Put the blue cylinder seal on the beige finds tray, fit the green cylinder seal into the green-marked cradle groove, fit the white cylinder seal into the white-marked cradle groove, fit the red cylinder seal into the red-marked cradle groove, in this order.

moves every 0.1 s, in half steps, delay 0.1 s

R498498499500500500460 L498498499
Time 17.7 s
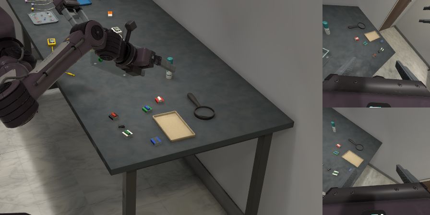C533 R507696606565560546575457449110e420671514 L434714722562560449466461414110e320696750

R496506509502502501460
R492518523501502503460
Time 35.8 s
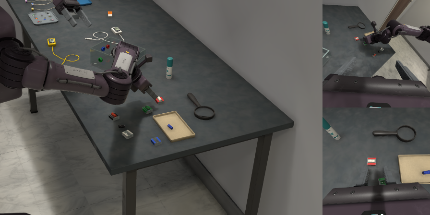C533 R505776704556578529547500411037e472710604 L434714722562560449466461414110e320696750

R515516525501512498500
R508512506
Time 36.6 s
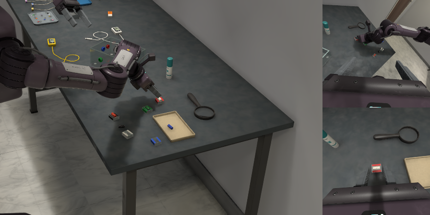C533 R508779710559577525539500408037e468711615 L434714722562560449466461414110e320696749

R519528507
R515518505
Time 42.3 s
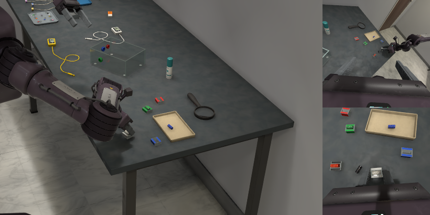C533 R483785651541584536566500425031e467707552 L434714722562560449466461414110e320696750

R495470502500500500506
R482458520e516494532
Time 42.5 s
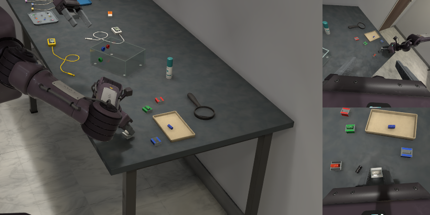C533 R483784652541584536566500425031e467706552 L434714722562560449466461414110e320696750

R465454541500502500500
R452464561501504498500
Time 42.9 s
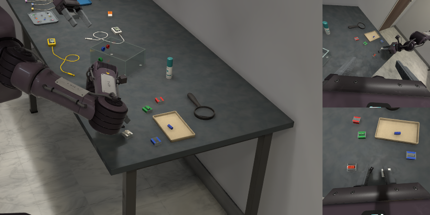C533 R476775660542583536565500424037e472708563 L434714722562560449466461414110e320696750

R446506574501504498500e510518621
R463518551e504500586
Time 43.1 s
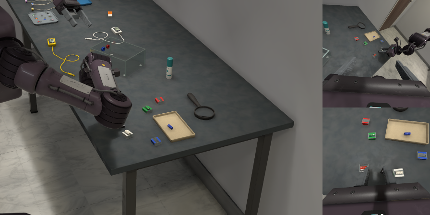C533 R470774669543583536564500423037e474712577 L434714722562560449466461414110e320696750

R485522528501502498500e499498546
R496516509
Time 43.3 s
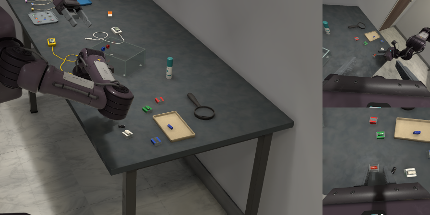C533 R465776676544583535563500423037e474712587 L434714723562560449466461414110e320696750

hold
hold
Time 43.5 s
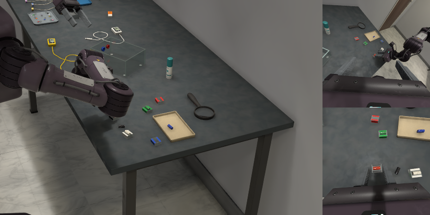C533 R465779677544582535563500422037e474712589 L434714722562560449466461414110e320696750

hold
R506512505
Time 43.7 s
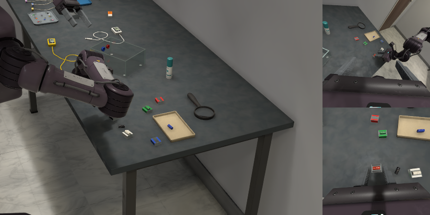C533 R465779677544582535563500422037e474712589 L434714722562560449466461414110e320696750

R513526510
R514526509
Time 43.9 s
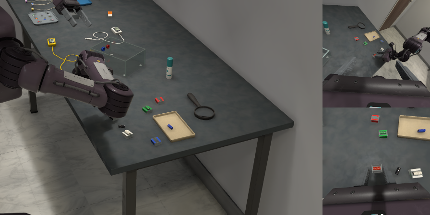C533 R466780678544582535563500422037e474712589 L434714722562560449466461414110e320696750

R511518505
R506510501
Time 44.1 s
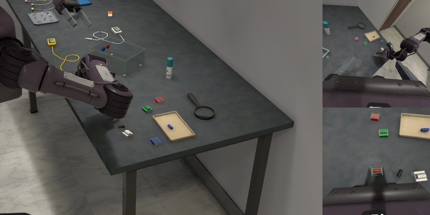C533 R467783679544583535563500422037e474713588 L434714722562560449466461414110e320696750

hold
hold
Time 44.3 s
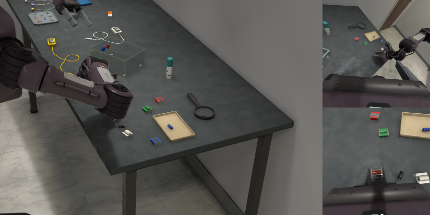C533 R468785680544582535563500422037e474713588 L434714722562560449466461414110e320696750

R499498497500500500482
hold
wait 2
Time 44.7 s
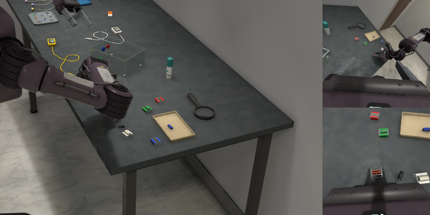C533 R468785679544583535563500422037e474713588 L434714722562560449466461414110e320696750

hold
hold
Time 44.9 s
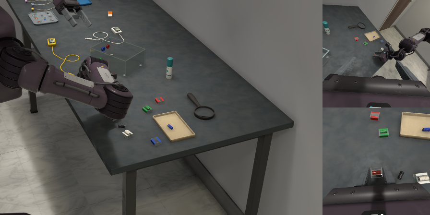C533 R468785679544583535563500422029e474713588 L434714722562560449466461414110e320696750

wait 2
R501498498500500500495
hold
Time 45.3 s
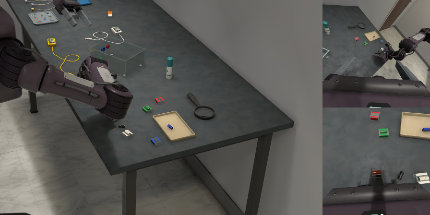C533 R468785679544583535563500422023e474713588 L434714722562560449466461414110e320696750

hold
hold
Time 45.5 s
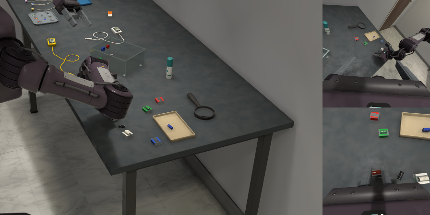C533 R468784679544583535563500422023e474713588 L434714722562560449466461414110e320696750

R498486499
R502472501
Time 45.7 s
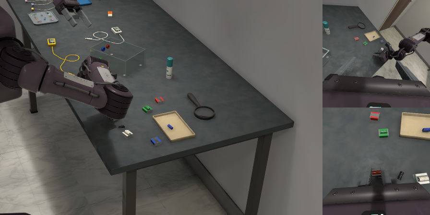C533 R468784679544583535563500422023e474713588 L434714722562560449466461414110e320696750

R515460511503506499500
R531456523503510499500
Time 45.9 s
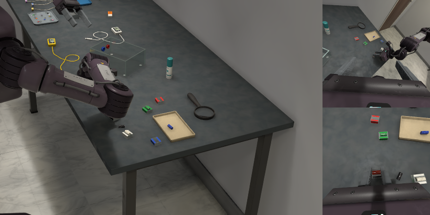C533 R469781680544582535562500422023e474712589 L434714722562560449466461414110e320696750

R550460539502512496500
R567470551503514495500
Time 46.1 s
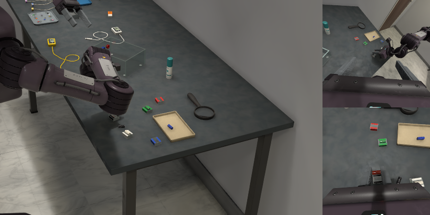C533 R473776684546582534559500419023e474711591 L434714722562560449466461414110e320696750

R573480556502516496500
R576486555503516495500
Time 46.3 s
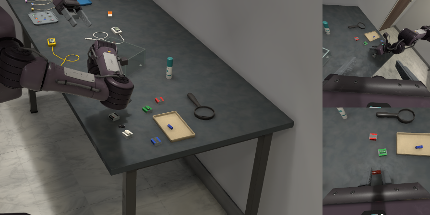C533 R481773690550581532554500416023e474710596 L434714722562560449466461414110e320696750

R576494555503514495500
R574500554504514495500
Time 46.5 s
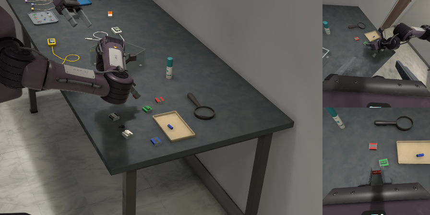C533 R490772696553580529549499413023e473708602 L434714722562560449466461414110e320696750

R571506551504514495500
R564512543504512495500
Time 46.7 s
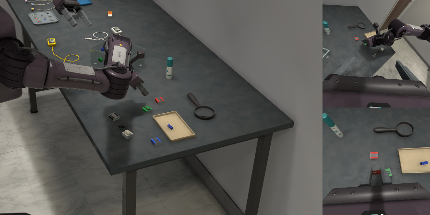C533 R498773703555579527544500410023e472708608 L434714722562560449466461414110e320696750

R546518530
R526520515502502496500
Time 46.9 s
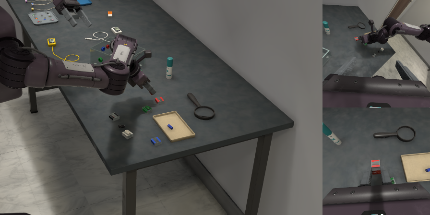C533 R505775708557578525540500408023e470707613 L434714722562560449466461414110e320696750

R512514503501502498500
hold
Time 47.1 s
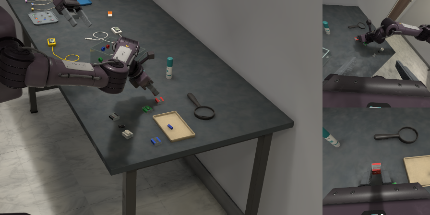C533 R507777709558577525540500408023e469707615 L434714722562560449466461414110e320696750

hold
hold
hold
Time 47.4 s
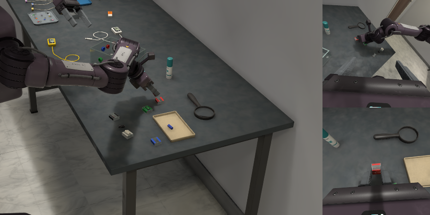C533 R507777709558577525539500408023e469708616 L434714722562560449466461414110e319696750

hold
R514508504
R526520510501500498500
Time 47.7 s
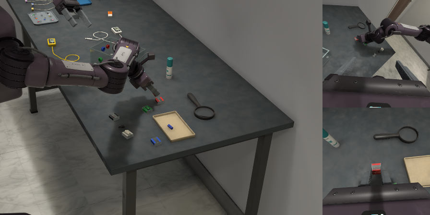C533 R507778709558577525539500408023e469708616 L434714722562560449466461414110e319696750

R524526509
R515524505
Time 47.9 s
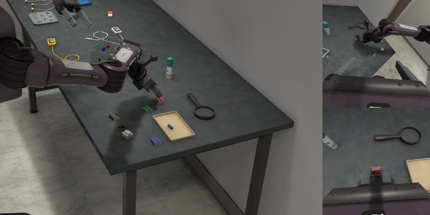C533 R511781711559577525539500408023e468708617 L434714722562560449466461414110e319696750

R506518501
R502510496
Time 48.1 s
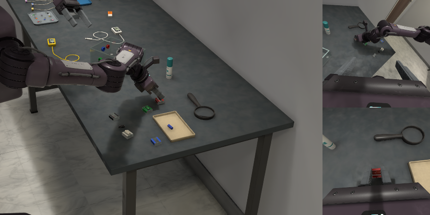C533 R512783712559577525539500408023e467709619 L434714722562560449466461414110e320696750

R498504495
hold
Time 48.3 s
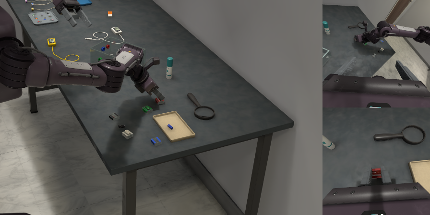C533 R512784712559577525539500408023e467709619 L434714722562560449466461414110e320696750

hold
R498500495
R498494495
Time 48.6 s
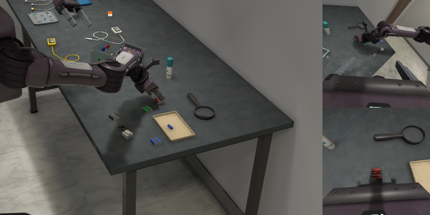C533 R512784712559577525539500408023e467709619 L434714722562560449466461414110e320696750

R500490496
R499488497
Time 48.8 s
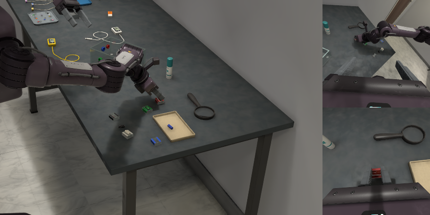C533 R512784711559577525539500408023e467709619 L434714722562560449466461414110e320696750

R499496497
R499504497
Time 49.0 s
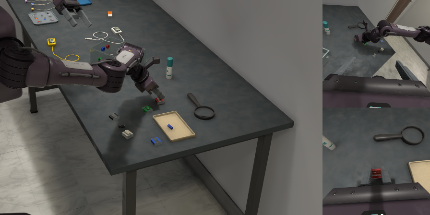C533 R512782712559577525539500408023e467709619 L434714722562560449466461414110e320696750

R499508497
R499508497
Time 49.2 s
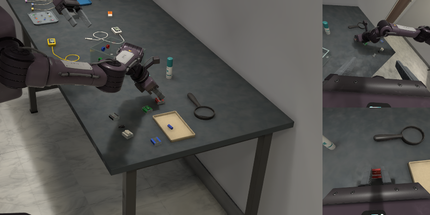C533 R512783712559577525539500408023e467709619 L434714722562560449466461414110e319696750

hold
R497500496
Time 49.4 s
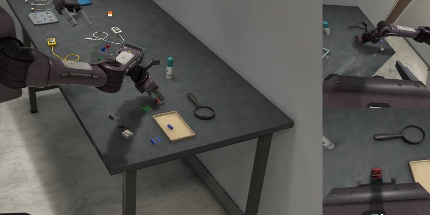C533 R512784712559577525539500408023e467709619 L434714722562560449466461414110e319696750

hold
hold
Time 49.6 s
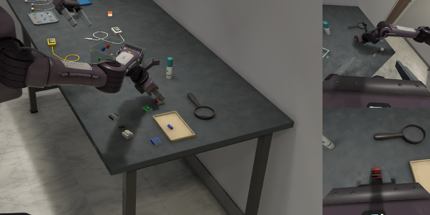C533 R512784712559577525539500408023e467709619 L434714722562560449466461414110e319696750

R499498497500500500510
R499498497500500500508
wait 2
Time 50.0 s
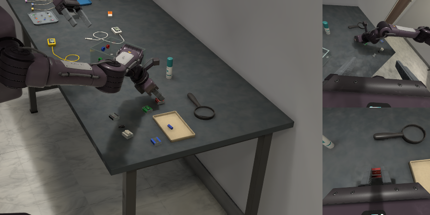C533 R512784712559577525539500408023e467709619 L434714722562560449466461414110e320696750

hold
hold
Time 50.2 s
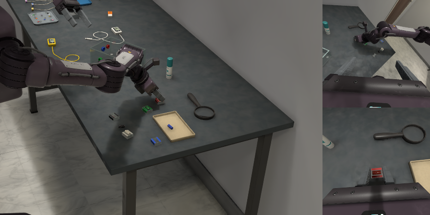C533 R512784712559577525539500408031e467709619 L434714722562560449466461414110e320696750

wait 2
R499486497
R498472495500500500539
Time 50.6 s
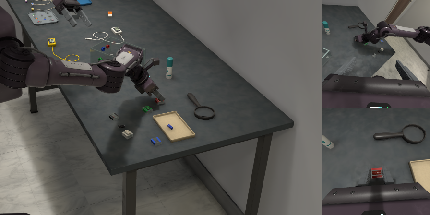C533 R512784712559577525539500408031e467709619 L434714722562560449466461414110e320696750

R493454492
R485440491
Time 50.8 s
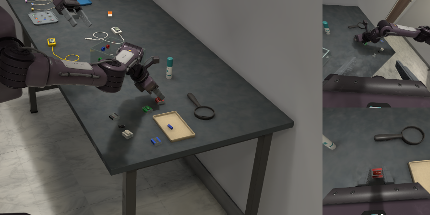C533 R512782712559577525539500408031e467708619 L434714722562560449466461414110e320696750

R473426487
R462422482
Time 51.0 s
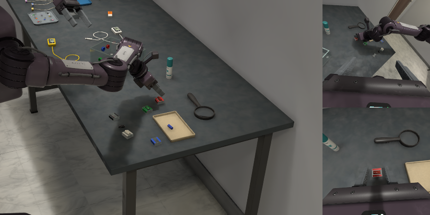C533 R511775711559577525539500408049e469706617 L434714722562560449466461414110e319696750

R458424481e509476495
R458430481
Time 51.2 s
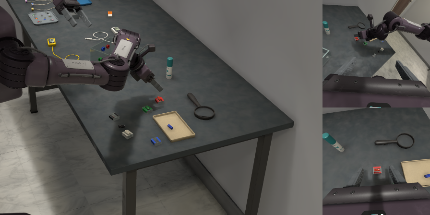C533 R506767709559577525540500408070e470704615 L434714722562560449466461414110e319696750

R468448483
R477466487
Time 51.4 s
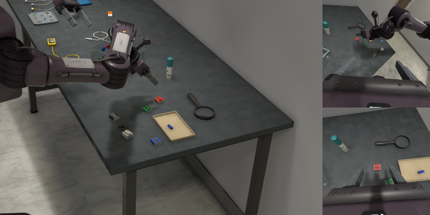C533 R502759707559577525540500408070e471702615 L434714722562560449466461414110e319696749

R488484492
hold
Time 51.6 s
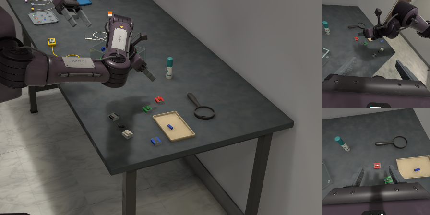C533 R499755706559577525539500408070e471701615 L434714722562560449466461414110e319696750

hold
hold
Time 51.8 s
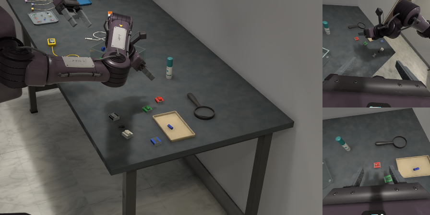C533 R499755706559577525539500408070e471701615 L434714722562560449466461414110e320696749

hold
hold
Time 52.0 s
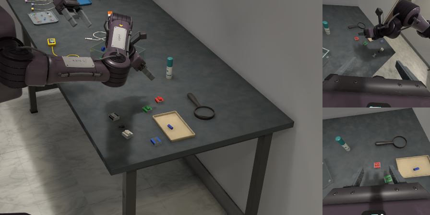C533 R499755706559577525539500408070e471701615 L434714722562560449466461414110e320696750

hold
hold
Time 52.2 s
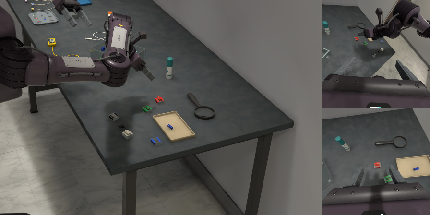C533 R499755706559577525539500408070e471701615 L434714722562560449466461414110e319696750

hold
hold
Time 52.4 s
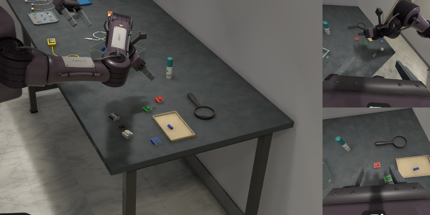C533 R499755706559577525539500408070e471701615 L434714722562560449466461414110e319696750

hold
hold
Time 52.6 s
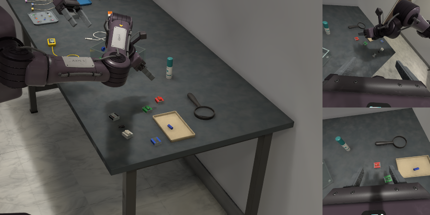C533 R499755706559577525539500408070e471701615 L434714722562560449466461414110e319696750

done
